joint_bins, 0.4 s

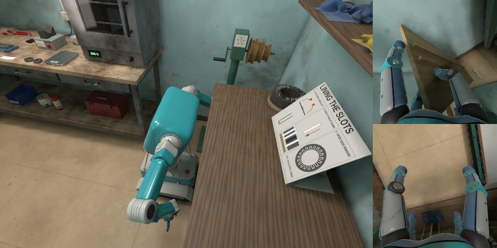R joints -26 91 -26 127 52 -46 17, 103 -470 358, -25 1 -97, 86 45 -22, 126, tips 0 -73 123, 72 0 123, 0 72 123, -72 0 123. L joints 51 39 5 75 21 -61 98, 733 489 546, 74 17 -65, 15 -98 -9, 3, tips 0 5 122, 75 0 122, 0 -12 123, -87 0 116. Torso joints 93. Base. Camera 271 -837 1605, -11 70 -71, 98 19 3

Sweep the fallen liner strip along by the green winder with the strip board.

128 128 128 128 128 128 128 255 128 128 128 128 128 128 128 128 128 128 128 128 131 124 125 123 123 131 130 0 128 128 128 128 128 128 128 128 128 128 128 128 128 128 128 128
